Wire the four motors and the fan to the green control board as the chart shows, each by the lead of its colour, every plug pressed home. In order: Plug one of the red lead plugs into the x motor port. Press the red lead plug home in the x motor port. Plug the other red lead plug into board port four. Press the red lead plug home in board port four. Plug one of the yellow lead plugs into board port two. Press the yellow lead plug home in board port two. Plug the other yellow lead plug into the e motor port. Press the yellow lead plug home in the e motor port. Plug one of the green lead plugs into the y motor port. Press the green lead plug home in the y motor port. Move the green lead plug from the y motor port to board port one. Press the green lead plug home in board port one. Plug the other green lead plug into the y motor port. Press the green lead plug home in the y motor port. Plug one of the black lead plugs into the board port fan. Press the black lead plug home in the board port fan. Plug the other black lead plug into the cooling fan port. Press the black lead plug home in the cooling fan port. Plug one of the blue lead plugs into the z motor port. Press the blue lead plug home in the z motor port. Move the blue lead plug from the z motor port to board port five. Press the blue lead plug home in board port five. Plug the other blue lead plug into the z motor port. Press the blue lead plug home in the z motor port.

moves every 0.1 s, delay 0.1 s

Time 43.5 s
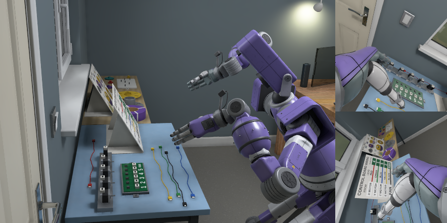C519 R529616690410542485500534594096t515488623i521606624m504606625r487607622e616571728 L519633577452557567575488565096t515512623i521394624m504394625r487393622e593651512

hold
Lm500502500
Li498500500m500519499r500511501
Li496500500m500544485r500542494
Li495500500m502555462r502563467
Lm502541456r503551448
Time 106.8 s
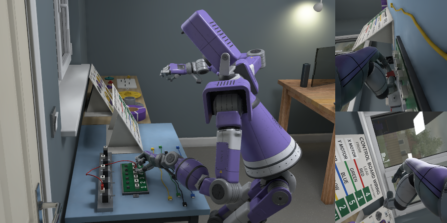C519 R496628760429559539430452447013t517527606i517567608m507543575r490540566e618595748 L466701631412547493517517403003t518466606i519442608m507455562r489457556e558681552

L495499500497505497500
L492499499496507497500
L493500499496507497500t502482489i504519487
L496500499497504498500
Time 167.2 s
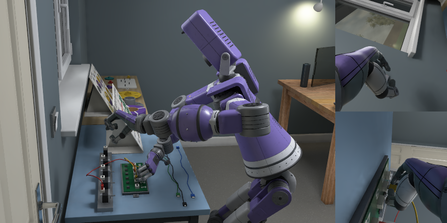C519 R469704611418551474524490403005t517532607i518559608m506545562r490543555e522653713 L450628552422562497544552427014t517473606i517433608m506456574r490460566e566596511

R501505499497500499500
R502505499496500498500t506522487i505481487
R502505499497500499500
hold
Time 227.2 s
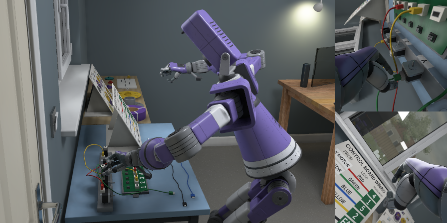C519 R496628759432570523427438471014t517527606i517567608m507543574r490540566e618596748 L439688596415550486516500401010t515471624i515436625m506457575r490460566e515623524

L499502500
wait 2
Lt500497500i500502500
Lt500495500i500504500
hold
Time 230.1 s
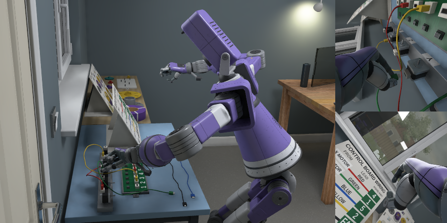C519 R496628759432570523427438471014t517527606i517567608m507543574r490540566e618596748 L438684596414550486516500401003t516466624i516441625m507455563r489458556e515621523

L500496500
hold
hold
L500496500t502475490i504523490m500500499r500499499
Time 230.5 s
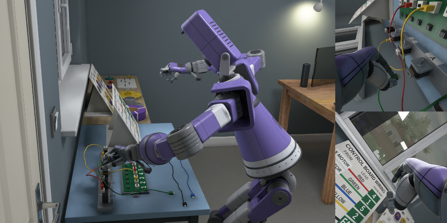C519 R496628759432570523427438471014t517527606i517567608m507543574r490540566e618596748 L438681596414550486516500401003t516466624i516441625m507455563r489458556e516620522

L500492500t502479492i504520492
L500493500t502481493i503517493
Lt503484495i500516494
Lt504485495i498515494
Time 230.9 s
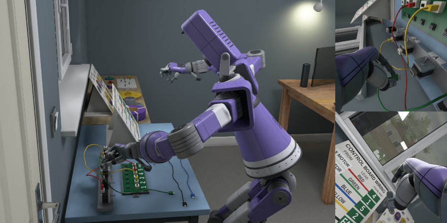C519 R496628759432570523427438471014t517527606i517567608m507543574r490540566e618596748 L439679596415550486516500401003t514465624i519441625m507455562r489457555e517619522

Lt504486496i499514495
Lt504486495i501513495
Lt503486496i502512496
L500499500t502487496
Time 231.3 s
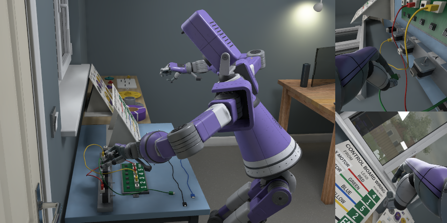C519 R496628759432570523427438471014t517527606i517567608m507543574r490540566e618596748 L438679596415550486516500401004t516466624i516441625m507455562r489457555e517619522

L505491500504499503500
L513481500509497506500
L519473499512496509500i502512496
L521468499514496511500
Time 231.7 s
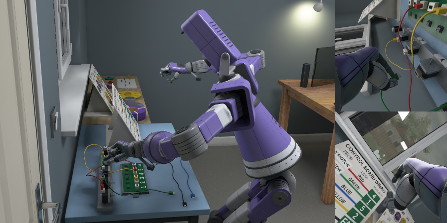C519 R496628759432570523427438471014t517527606i517567608m507543574r490540566e618596748 L442674596412547488519509402004t517466624i516440625m507455562r489457555e520620520

L521467500515496512500
L520468500515497512500t501488496
L519470500514499513500
L519471500514500514500
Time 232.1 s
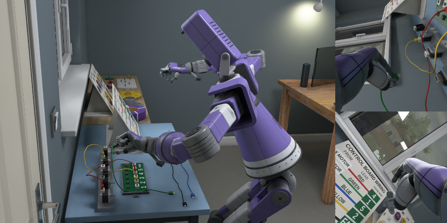C519 R496628759432570523427438471014t517527606i517567608m507543574r490540566e618596748 L450660596407535492520532407004t517466624i516440625m507455562r489457555e528619516

L520475501513502515500
L520481501512503515500
L525495503510504512500
L531512505508504507500
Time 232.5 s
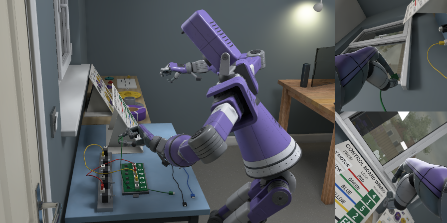C519 R496628759432570523427438471014t517527606i517567608m507543574r490540566e618596748 L458650596401516500509552415004t517466624i516440625m507455562r489457555e533618514

L533529507504502500500
L529539508500501494500e489514506
L526546509496500489500e487514507
L524546508493499487500
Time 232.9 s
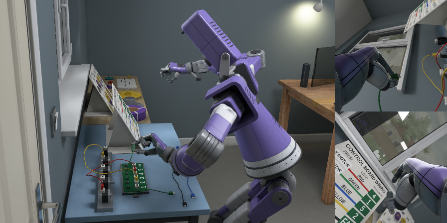C519 R496628759432570523427438471014t517527606i517567608m507543574r490540566e618596748 L471663599402519503508555417004t517466624i516440625m507455562r489457555e531622515

L523547508490499485500
L521548508489500485500t500488496
L516548507488501485500
L510547505488501485500e487513509
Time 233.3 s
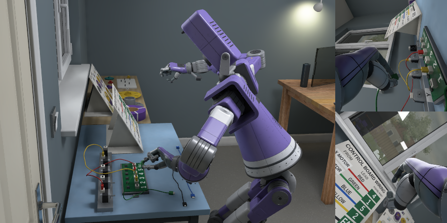C519 R496628759432570523427438471014t517527606i517567608m507543574r490540566e618596748 L481683602407538498518540410004t516466624i516440625m507455562r489457555e527629518

L498539502490501488500e487509509
L485527499494501493500e489503506
L478514496
L479506496
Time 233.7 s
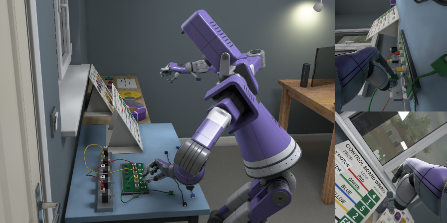C519 R496628759432570523427438471014t517527606i517567608m507543574r490540566e618596748 L479698602413549494521526406004t516466624i516440625m507455562r489457555e522633522

L487501497
hold
L499499499
hold
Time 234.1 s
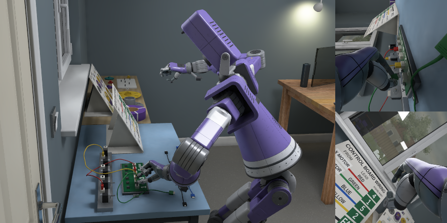C519 R496628759432570523427438471014t517527606i517567608m507543574r490540566e618596748 L474698601413549494521526406004t516466624i516440625m507455562r489457555e521632522

hold
L500500501497502500500t501486496i503514495
L500501501493504500500t501483494i503517493
L500501500491505500500
L499500500491506500500t501482494i502518493
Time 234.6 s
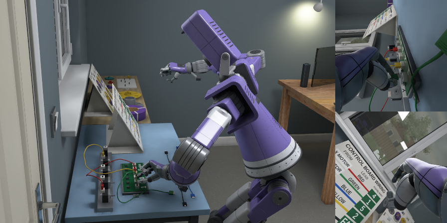C519 R496628759432570523427438471014t517527606i517567608m507543574r490540566e618596748 L474698601413549494519522404004t516466624i517441625m507455562r489457555e522632522

L499500500491505500500t502482494
L500500500492505500500
L500500500495503500500
hold
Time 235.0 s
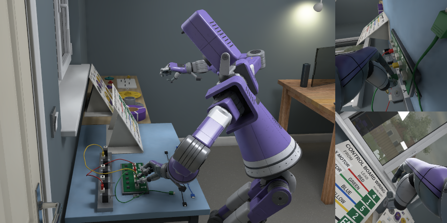C519 R496628759432570523427438471014t517527606i517567608m507543574r490540566e618596748 L474698601412548495511510401004t515466624i516441625m507455562r489457555e522630521

hold
hold
L500501500500500499500
L500502500501500499500
L500503500501500499500
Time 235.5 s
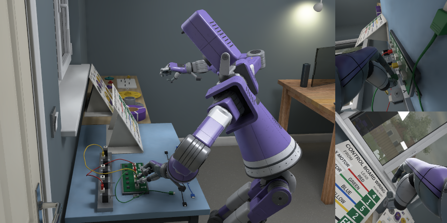C519 R496628759432570523427438471014t517527606i517567608m507543574r490540566e618596748 L474699601413548495510508401004t515466624i516441625m507455562r489457555e522629521

L501503500
L500503500
L500503500
L500503500
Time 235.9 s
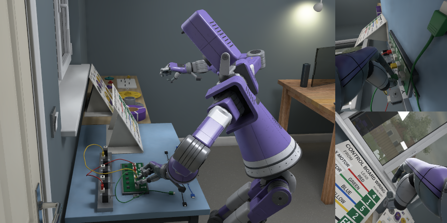C519 R496628759432570523427438471014t517527606i517567608m507543574r490540566e618596748 L474700601413549495510509401004t515466624i516441625m507455562r489457555e522630521

hold
L500502499
hold
hold
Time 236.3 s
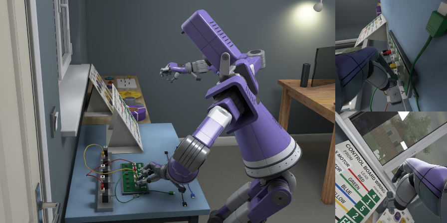C519 R496628759432570523427438471014t517527606i517567608m507543574r490540566e618596748 L474700601413549495510509401003t515466624i516441625m507455562r489457555e522630521

L500500499
L500499499
hold
hold
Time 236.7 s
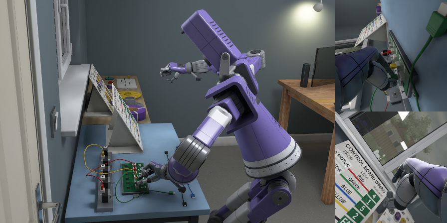C519 R496628759432570523427438471014t517527606i517567608m507543574r490540566e618596748 L474700601413549495510509401003t515466624i516441625m507455562r489457555e522630521

L500501499
L500502499
hold
hold
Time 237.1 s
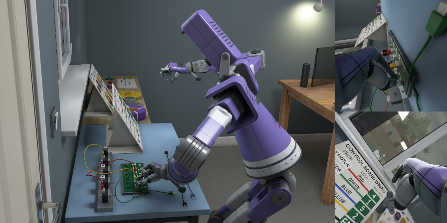C519 R496628759432570523427438471014t517527606i517567608m507543574r490540566e618596748 L474700601413549495510509401003t515466624i516441625m507455562r489457555e522630521

hold
L500503500
L499504500
L500505499
L500505499
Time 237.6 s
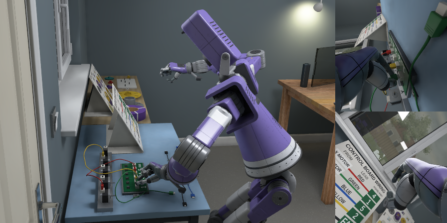C519 R496628759432570523427438471014t517527606i517567608m507543574r490540566e618596748 L474700601413549495510509401003t514466624i516440625m507455562r489457555e522630521

L500506499t505483494i503518493
L500507499
hold
hold
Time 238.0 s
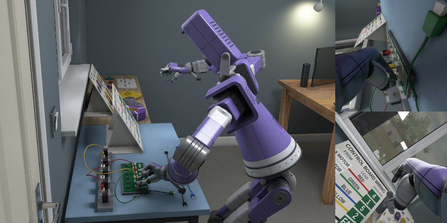C519 R496628759432570523427438471014t517527606i517567608m507543574r490540566e618596748 L474701601413548496510509401003t513465624i516440625m507455562r489457555e522631521

Lt508484495
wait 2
L500505499496500498500t509479492i504523490
L500505500492500498500t509477491i505525489
L501505500493500498500
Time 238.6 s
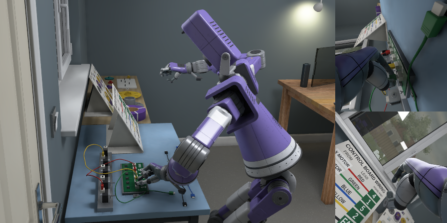C519 R496628759432570523427438471014t517527606i517567608m507543574r490540566e618596748 L474701601413548495510508401003t513465624i517440625m507455562r489457555e521631522

Li500527487
L500502498503500500500t508477491i504525489
L500503498508500501500e501500499
L500504497510500501500
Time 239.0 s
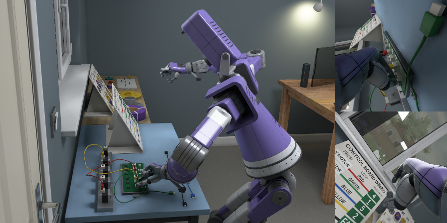C519 R496628759432570523427438471014t517527606i517567608m507543574r490540566e618596748 L474702601413549493510503401003t516465624i516440625m507455562r489457555e521631522

L500504498509500501500
L500503499503500500500
L500503500497500499500
L500503500495500499500
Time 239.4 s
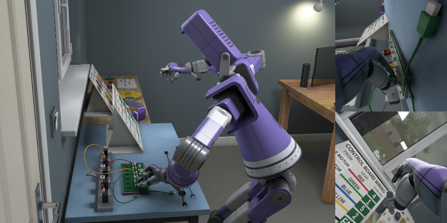C519 R496628759432570523427438471014t517527606i517567608m507543574r490540566e618596748 L474702601412548498510515402003t518465624i518440625m507455562r489457555e522631522

L501503500496500499500
hold
hold
L500502500t503483494i502520492
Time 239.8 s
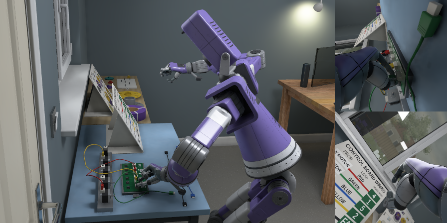C519 R496628759432570523427438471014t517527606i517567608m507543574r490540566e618596748 L474702601412548495510509401003t518465624i518440625m507455562r489457555e521631522

L500501500t501494498i500507498
L500501500t500501500i499500500
Lt500501500i498499500
Lt501502500i500498500
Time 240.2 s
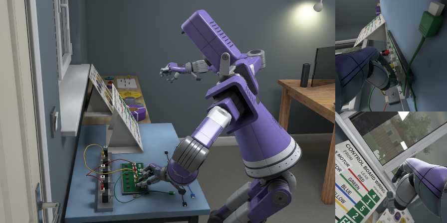C519 R496628759432570523427438471014t517527606i517567608m507543574r490540566e618596748 L474702601413548495510509401004t517466624i518439626m507455562r489457555e521631522

Li500498500
L500500500t500503500i500498500
L500499500t500502500
L500494500501500500500t499502500i499499500m500501505r500502504
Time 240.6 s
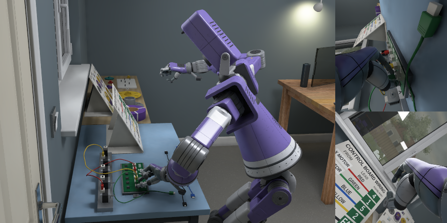C519 R496628759432570523427438471014t517527606i517567608m507543574r490540566e618596748 L474702601413549495510509401008t518468624i518436626m507455562r489457555e521631522

L499488501502500500500t498502500i498500499m500502507r500501505
L499485501502500500500m500502508r500501505
L499486501502500501500m500500506r501501506
L500492501m500500502
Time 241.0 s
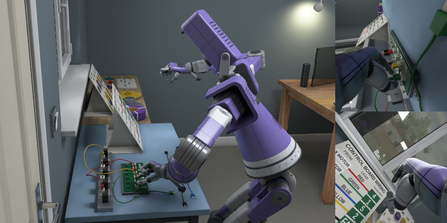C519 R496628759432570523427438471014t517527606i517567608m507543574r490540566e618596748 L474698601413549496510511401010t516471624i516436625m507457569r489458560e523629520

Lm500500502r500501504
Li499500500m499500502
hold
Lt499498500i499501500m500499502
L499500498t499496500i500503500
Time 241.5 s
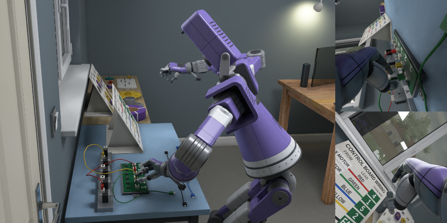C519 R496628759432570523427438471014t517527606i517567608m507543574r490540566e618596748 L474696601412548497510512401010t516471624i515436625m506457573r490459565e523628520

L498500497
Lt500496500i500504500
Lt500496500i500504500
Lt500496500
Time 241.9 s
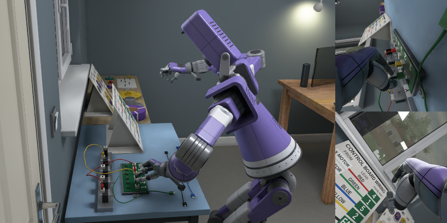C519 R496628759432570523427438471014t517527606i517567608m507543574r490540566e618596748 L473696601412548497510512401005t515467624i515439625m507456574r490459566e524628519

Lt500496500i500504500
L501501500t500496500i500504500
L502502501t500496500i500504500
L502503501t500496500i501504500
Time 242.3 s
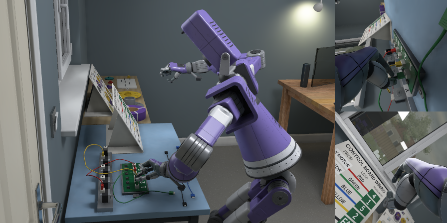C519 R496628759432570523427438471014t517527606i517567608m507543574r490540566e618596748 L473696601412548497510512401000t515463624i516442625m507456574r490459566e524628519

L502504501t500496500i500505500
L501506499t501495500i501505500
L501507499t501494500i501507499
L501508498t502493500i501508498
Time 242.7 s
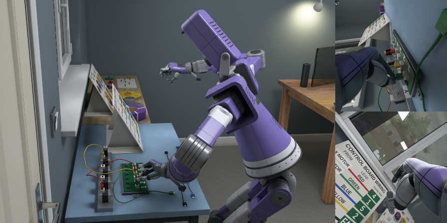C519 R496628759432570523427438471014t517527606i517567608m507543574r490540566e618596748 L474697601412548497510512401000t512460625i516445626m507456574r490459566e523629520

L501509498t504495499i501506498
L502510497t505492497i502512496m500500499
L502511497500500498500t506487496i503517494m500500497r500500497
L501510497t505485495i503519493
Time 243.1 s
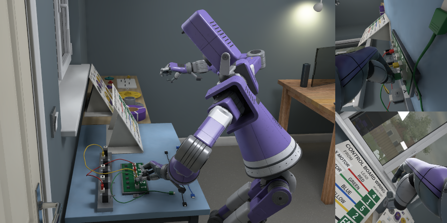C519 R496628759432570523427438471014t517527606i517567608m507543574r490540566e618596748 L474699601412547497510513401000t511458625i516444627m507456574r490459566e523630520

Lm500500497
Lm500500497r500500497
Lm500500497
Lm500500497r500500497
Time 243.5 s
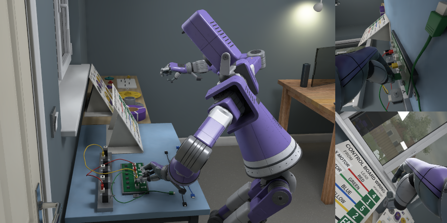C519 R496628759432570523427438471014t517527606i517567608m507543574r490540566e618596748 L474699601412547498510513401000t511457625i516445627m507456571r490459563e523630520

Lm500500497r500499497
Lm500500497
Lm500500497r500499497
L500507497
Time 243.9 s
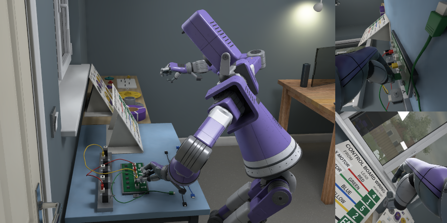C519 R496628759432570523427438471014t517527606i517567608m507543574r490540566e618596748 L474699601412547498510513401000t511457625i516445627m507456566r490459558e523630520

L500504498t505493498i502512496m500500501r500500501
L500502500t504506500i500499499m500500506r500501505
L499501500t504515500i499489499m500500509r500501508
Lt505516500i499488499r501502507
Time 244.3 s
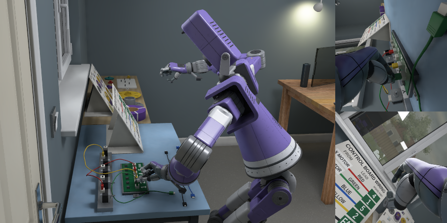C519 R496628759432570523427438471014t517527606i517567608m507543574r490540566e618596748 L474699601412548497510513401000t511458625i516445627m507456566r490458558e523630520

Lt503515499i499487499m500500502r500501505
L501500500t501506499i500494499m499500501r500500502
L504498501500500501500t500501500i500499500
L509495501501500502500m500500501
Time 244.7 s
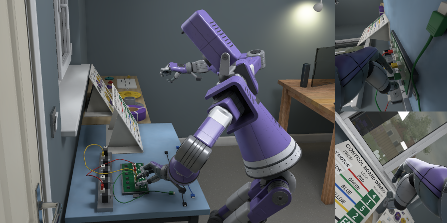C519 R496628759432570523427438471014t517527606i517567608m507543574r490540566e618596748 L474699601413548497510512401017t516475624i515431625m506456573r490460566e523630520

L514493502
L517490503500500502500i500502500
L512484503499499507500e502500499
L506477501498498514500e499502501
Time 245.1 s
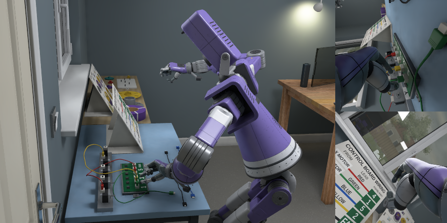C519 R496628759432570523427438471014t517527606i517567608m507543574r490540566e618596748 L479697601412546498510513401015t516474625i515432625m507456574r490460566e525630519

L501473501498498519500e497504502
L501475501498498518500
L501483500499498512500
L500494500
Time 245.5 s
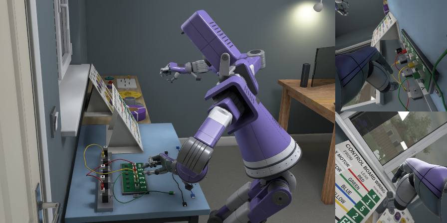C519 R496628759432570523427438471014t517527606i517567608m507543574r490540566e618596748 L481687602404528495509514401014t516474625i515433625m507456574r490460566e525631520

hold
hold
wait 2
Li499498501
Lt499509501i499488502
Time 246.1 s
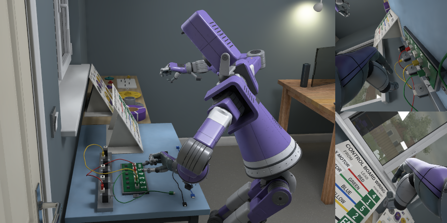C519 R496628759432570523427438471014t517527606i517567608m507543574r490540566e618596748 L481684602403522493510514401014t516474625i515433625m507456574r490460566e524631520

Lt499522502i499475502
Lt500532500i500469499
Lt500530497i501474496
hold
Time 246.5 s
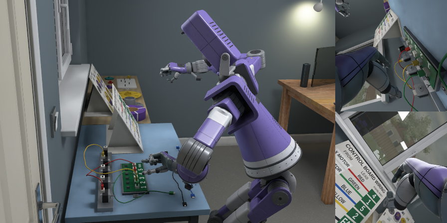C519 R496628759432570523427438471014t517527606i517567608m507543574r490540566e618596748 L481684602403522493510514401054t515499626i514404627m507456574r490460566e524631520

hold
hold
hold
L500500503502504496500t501495501i500505501
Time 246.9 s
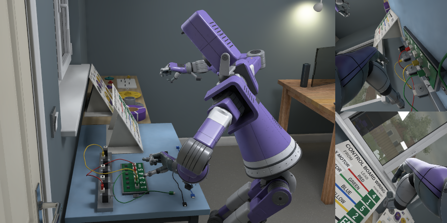C519 R496628759432570523427438471014t517527606i517567608m507543574r490540566e618596748 L481684602403522493510514401072t515512623i515395624m507456574r490460566e524631520

L500500507504507491500t501489502i500511502
L499500509505509488500t500487501i500512501
L500500510506510486500t500488499i500513495
L501500509506511485500t500490493i500511490
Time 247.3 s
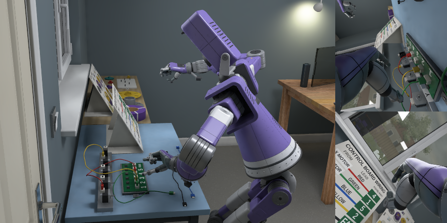C519 R496628759432570523427438471014t517527606i517567608m507543574r490540566e618596748 L481684604405532502504517402057t516502625i515405626m507456574r490460566e526628518

L501499508505511484500t500489486i501512484
L502500506504510484500t500489484i501510487
L503500506504509484500t501490488i501510492
L504501504503508483500t501488494i501510498
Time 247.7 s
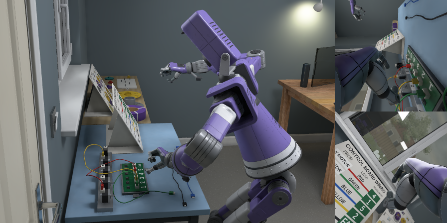C519 R496628759432570523427438471014t517527606i517567608m507543574r490540566e618596748 L482685609418553520493525403031t516486610i516423609m507456574r490460566e530622515

L503500503502507483500t501490498i500505500
L504501502502507483500t500496500i500505500
L505501501502507483500i500503500
L505502499501506482500t500501500
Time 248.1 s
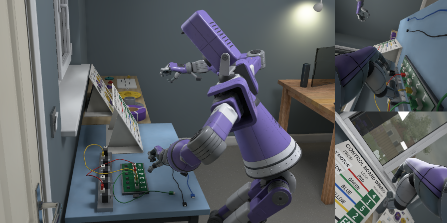C519 R496628759432570523427438471014t517527606i517567608m507543574r490540566e618596748 L485686610435571529490529405018t517476607i517431608m507456574r490460566e533619514

L505502498501505482500t500498500
L505503498500505482500t500499499i500502499
L506504497500504482500t501495498i501505498m500500498r500500498
L506504496499504481500t500499499i500501499m499500500r501500500
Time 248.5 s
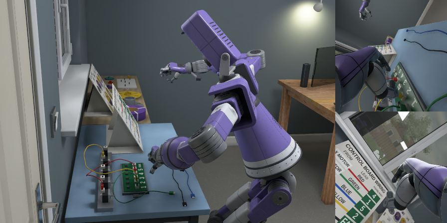C519 R496628759432570523427438471014t517527606i517567608m507543574r490540566e618596748 L488688609458585533490532406016t517475606i517434607m507456574r490460566e533618514

L506504495499503481500t501499501i500498501m500500501r500500501
L506505495498503481500t500500501r500500501
L506506495498502482500
L506507494497502482500
